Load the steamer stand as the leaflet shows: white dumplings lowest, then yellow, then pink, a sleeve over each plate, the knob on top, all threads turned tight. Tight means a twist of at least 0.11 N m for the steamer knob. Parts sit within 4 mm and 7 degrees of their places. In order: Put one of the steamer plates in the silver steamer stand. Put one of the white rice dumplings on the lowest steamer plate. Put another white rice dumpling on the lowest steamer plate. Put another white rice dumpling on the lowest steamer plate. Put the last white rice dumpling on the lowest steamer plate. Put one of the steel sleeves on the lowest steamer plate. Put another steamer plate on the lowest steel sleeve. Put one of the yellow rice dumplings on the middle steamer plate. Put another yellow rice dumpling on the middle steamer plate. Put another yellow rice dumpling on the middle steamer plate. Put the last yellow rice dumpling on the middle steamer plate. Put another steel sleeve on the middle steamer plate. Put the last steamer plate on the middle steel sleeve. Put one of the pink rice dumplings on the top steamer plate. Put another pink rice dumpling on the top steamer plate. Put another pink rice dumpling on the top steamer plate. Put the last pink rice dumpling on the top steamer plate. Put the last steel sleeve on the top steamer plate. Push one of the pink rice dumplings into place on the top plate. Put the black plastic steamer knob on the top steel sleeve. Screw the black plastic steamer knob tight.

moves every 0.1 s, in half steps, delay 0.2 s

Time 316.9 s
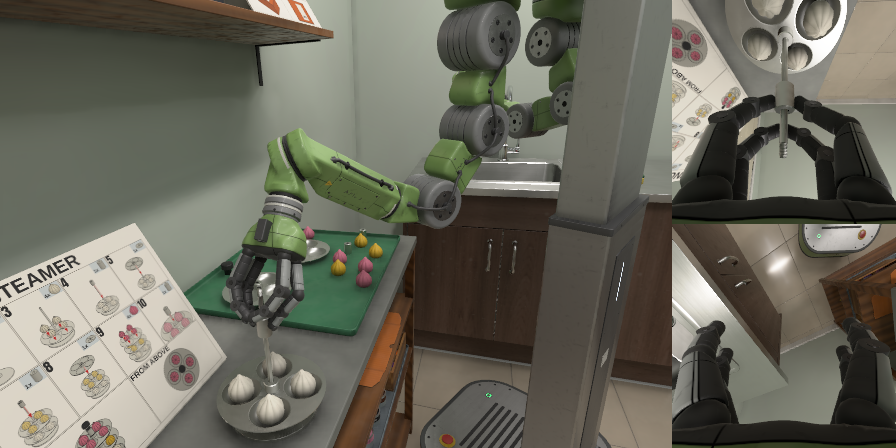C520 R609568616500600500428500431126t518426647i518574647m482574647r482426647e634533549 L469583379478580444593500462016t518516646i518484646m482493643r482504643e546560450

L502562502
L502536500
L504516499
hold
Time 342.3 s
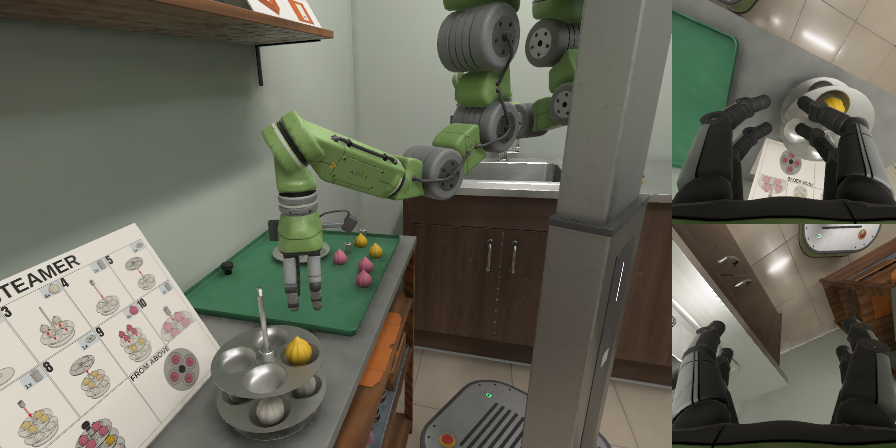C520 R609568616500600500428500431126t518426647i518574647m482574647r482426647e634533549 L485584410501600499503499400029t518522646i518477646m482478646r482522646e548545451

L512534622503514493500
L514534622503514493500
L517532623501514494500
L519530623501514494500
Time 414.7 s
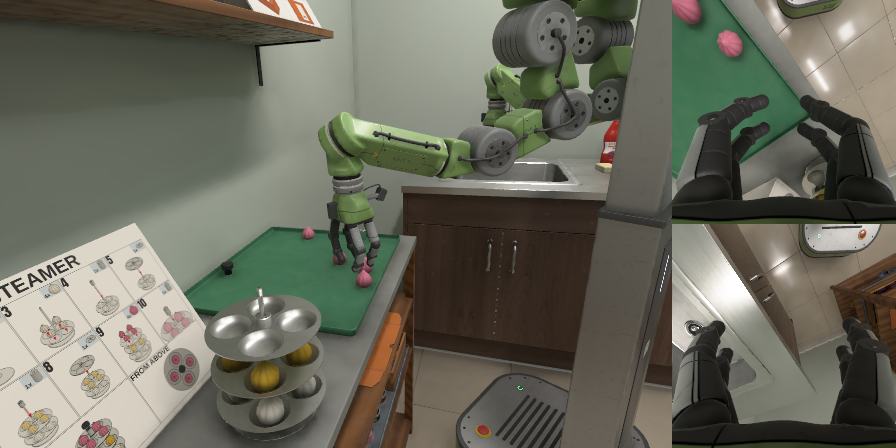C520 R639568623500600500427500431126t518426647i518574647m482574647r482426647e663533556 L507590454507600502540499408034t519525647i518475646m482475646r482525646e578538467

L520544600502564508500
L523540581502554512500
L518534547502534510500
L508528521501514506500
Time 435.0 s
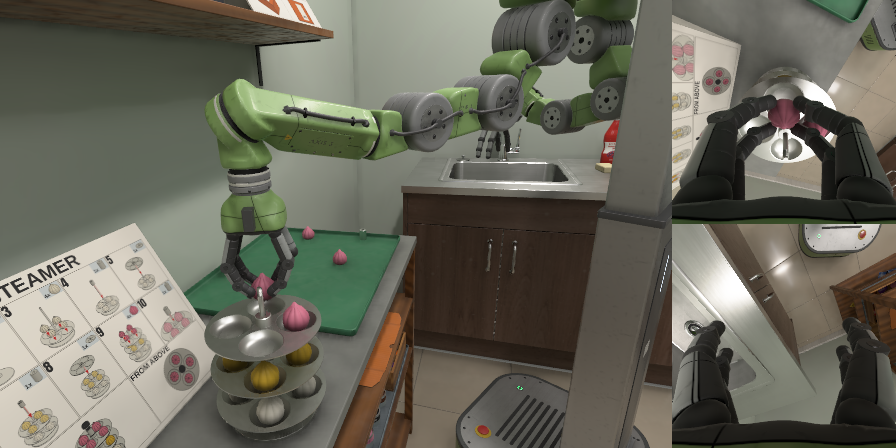C520 R639568623500600500427500431126t518426647i518574647m482574647r482426647e663533556 L469572394500600500600500503018t518517645i518484646m482484646r482516646e535518433

L504496501
L506496501
hold
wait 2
L502514500i499502499m499502499r499497499
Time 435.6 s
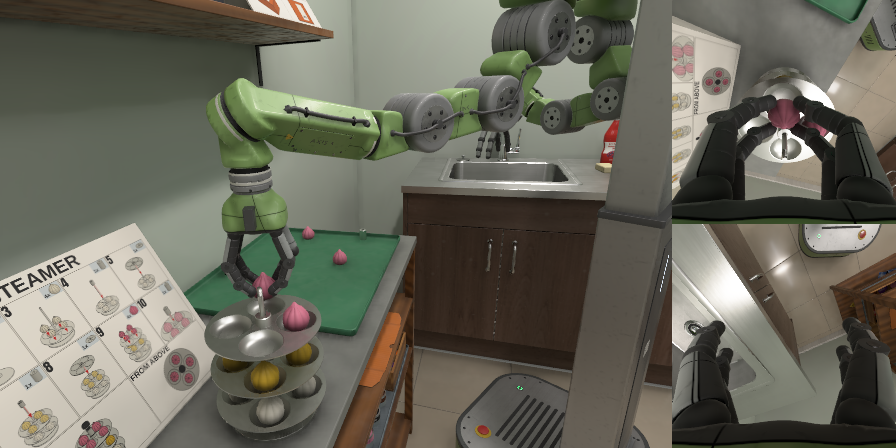C520 R639568623500600500427500431126t518426647i518574647m482574647r482426647e663533556 L469571394500600500600500503018t518517645i518484646m482484646r482516646e535518433

L502528500t500499500i499501500r499498500
L502528502m499501500
L502520500t501500500i499500500r499499500
Lr499499499
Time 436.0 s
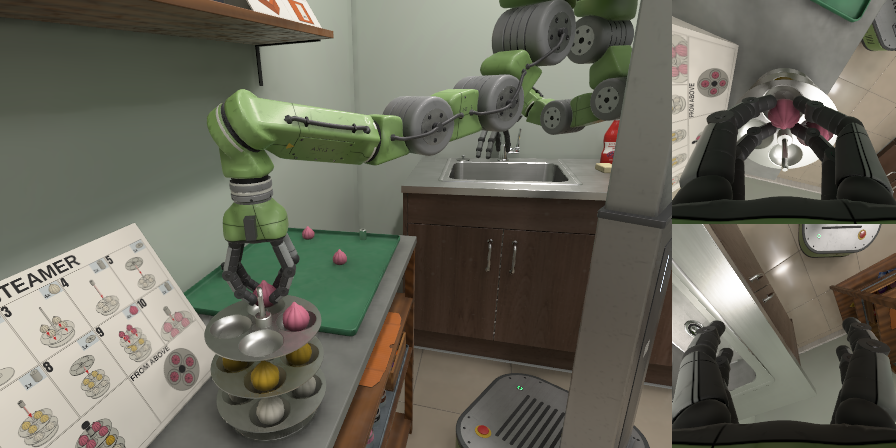C520 R639568623500600500427500431126t518426647i518574647m482574647r482426647e663533556 L469577394500600500600500503018t518517646i518483646m482483646r482516646e535520433

L504500499m499501500
L504498501t499501500
Lm500501499
hold
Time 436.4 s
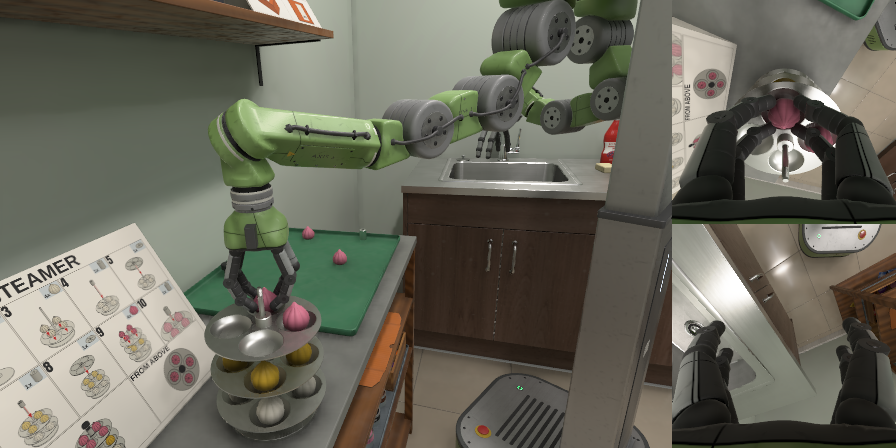C520 R639568623500600500427500431126t518426647i518574647m482574647r482426647e663533556 L469578394500600500600500503019t519518646i518483646m482483646r482517646e536521434

Lt500501500i500499500m500500499r500501500
Lt500502500i500496500m500497500r500503500
Lt500503501i500495501m500495501r500505501
Lt500503501i500495501m500495501r500505501
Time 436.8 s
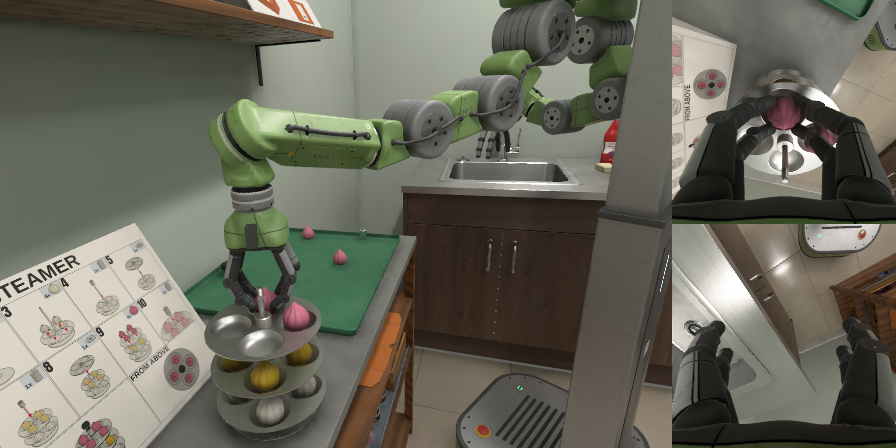C520 R639568623500600500427500431126t518426647i518574647m482574647r482426647e663533556 L469578394500600500600500503022t518519646i518482646m482482646r482518646e535521434

hold
L504494499
L504474499
L502454502
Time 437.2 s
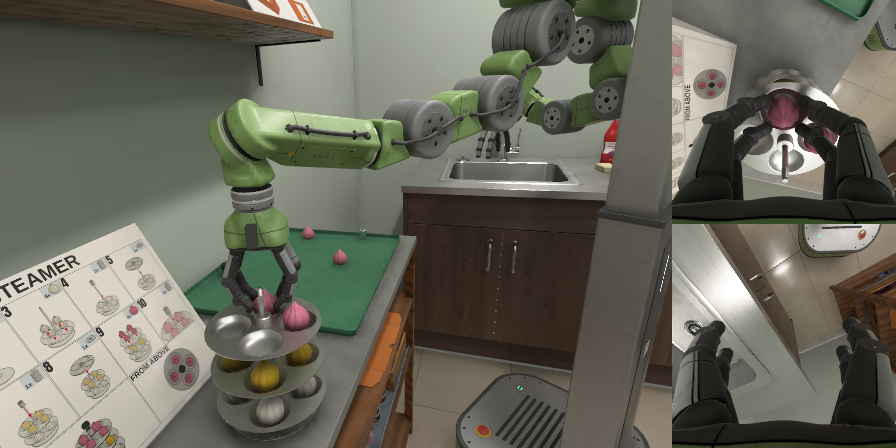C520 R639568623500600500427500431126t518426647i518574647m482574647r482426647e663533556 L469577394500600500600500503029t518522647i518478647m482478646r482522647e536520434

L505444505
L509446514
L519466541
L531488569
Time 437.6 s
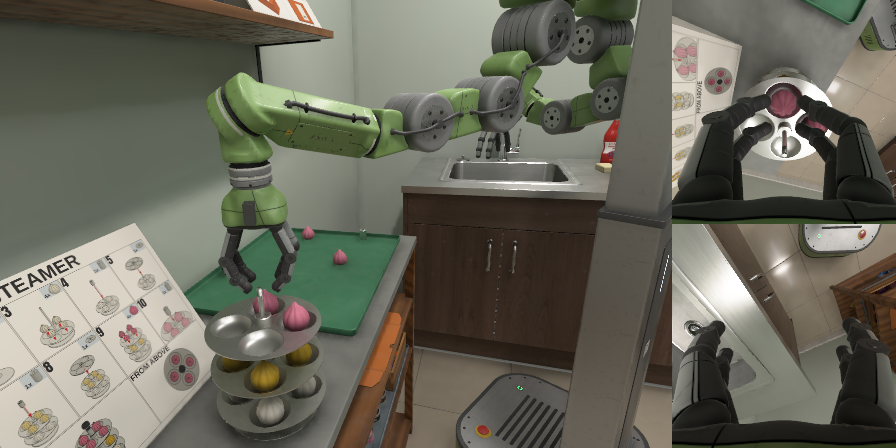C520 R639568623500600500427500431126t518426647i518574647m482574647r482426647e663533556 L470567396500600500600500503029t518522647i518478647m482478646r482522647e536517434

L539508592
L544518605
L547524611
L549528610
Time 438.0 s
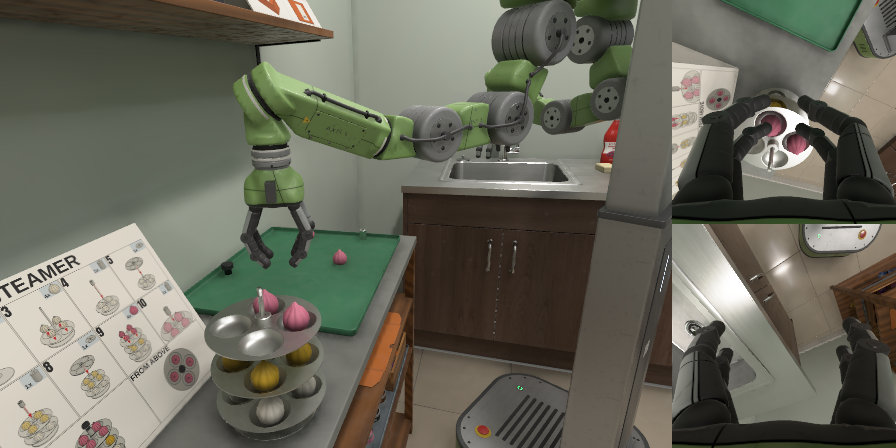C520 R639568624500600500427500431126t518426647i518574647m482574647r482426647e663533556 L478568417499600500600501503029t518522647i518477647m482478646r482522647e545527446

L549532610
L547532611
L547532611
L547532611
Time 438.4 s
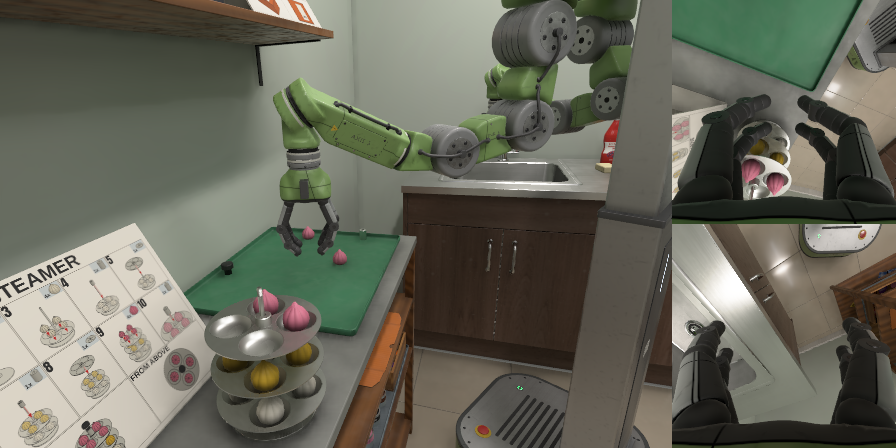C520 R639568623500600500427500431126t518426647i518574647m482574647r482426647e663533556 L488575441499600500600501503029t518522647i518477647m482478646r482522647e557537459

L547532611
L547532609
L549532610
L549532610
